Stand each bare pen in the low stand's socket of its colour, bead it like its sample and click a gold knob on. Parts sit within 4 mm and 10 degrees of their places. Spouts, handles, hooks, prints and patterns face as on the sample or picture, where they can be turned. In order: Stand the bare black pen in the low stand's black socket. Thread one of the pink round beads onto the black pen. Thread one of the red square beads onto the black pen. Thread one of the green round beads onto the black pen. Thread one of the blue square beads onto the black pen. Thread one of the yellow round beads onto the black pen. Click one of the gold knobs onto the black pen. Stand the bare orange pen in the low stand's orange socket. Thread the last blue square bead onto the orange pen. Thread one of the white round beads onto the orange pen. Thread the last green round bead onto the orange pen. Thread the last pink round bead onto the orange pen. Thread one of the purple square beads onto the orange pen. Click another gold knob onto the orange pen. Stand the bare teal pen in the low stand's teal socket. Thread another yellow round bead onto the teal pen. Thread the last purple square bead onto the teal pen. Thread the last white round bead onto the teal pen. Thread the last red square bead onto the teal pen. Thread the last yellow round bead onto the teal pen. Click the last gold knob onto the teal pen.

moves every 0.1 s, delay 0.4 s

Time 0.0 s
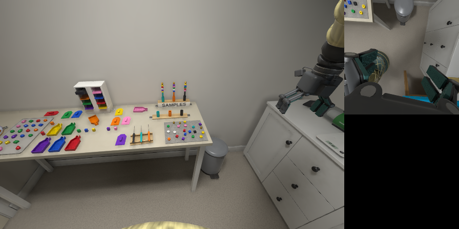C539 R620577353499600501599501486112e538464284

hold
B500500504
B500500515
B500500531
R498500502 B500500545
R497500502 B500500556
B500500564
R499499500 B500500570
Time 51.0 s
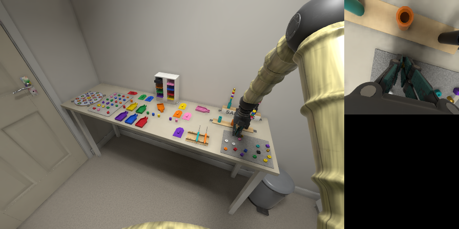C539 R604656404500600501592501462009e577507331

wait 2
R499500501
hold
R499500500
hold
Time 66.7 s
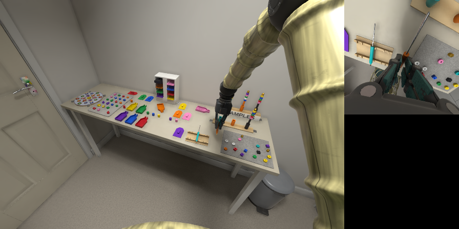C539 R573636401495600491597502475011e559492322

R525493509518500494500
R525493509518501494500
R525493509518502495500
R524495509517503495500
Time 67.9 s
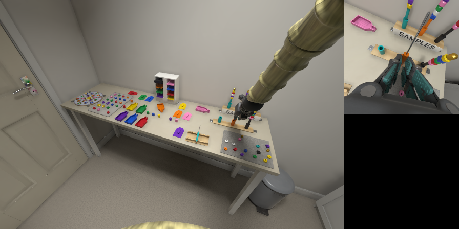C539 R603629414519575563596500472011e576486315

R500501503e502503502
hold
hold
R499506500
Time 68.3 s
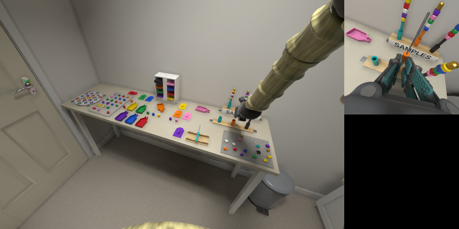C539 R606631420522564573596500471011e580491318

R499512500
R499513500
R499512500
R499513499
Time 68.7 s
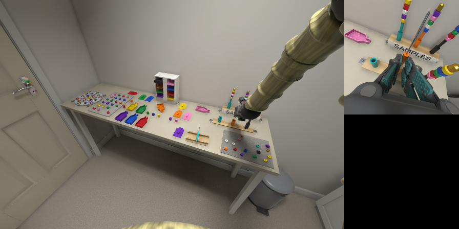C539 R606631421522564574596500471011e580492319

R500514499
R500516500
R499517500
R499513500
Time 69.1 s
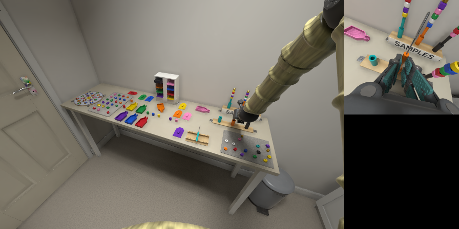C539 R606637421522564574596500471011e581496322

R500508500500500500519
R500503499
hold
hold
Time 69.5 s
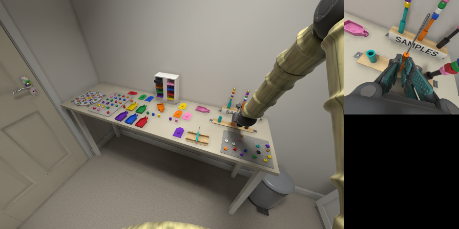C539 R606643421522564574596500471011e582500325

hold
hold
R498494494498498501500
R496487487494496502500
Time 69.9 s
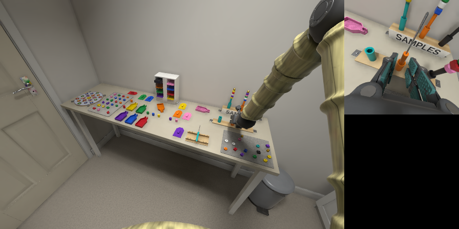C539 R606646421522564574596500471030e583501326

R496481479490495502500
R496481473487495503500
R497487473484497504500
R499494475482499504500
R500500477482500504500
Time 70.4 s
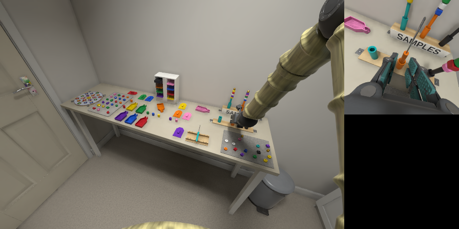C539 R605642417518568571597500475030e585495320

R501501477483502505500
R503502475483505505500
R503502474484508505500
R501503474486510505500
